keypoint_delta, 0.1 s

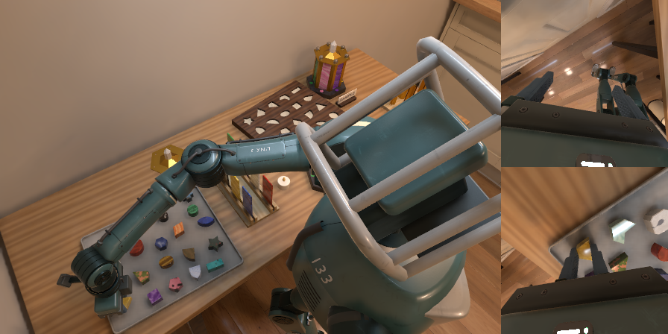R -307 897 296, 0 100 0, -20 0 98, 24. L -110 690 -55, 0 100 0, 10 0 99, 110. Base. Camera 922, 0 78 62, 100 0 0

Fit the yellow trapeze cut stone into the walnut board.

R500494500495500523505500477 L500500500 B500500500
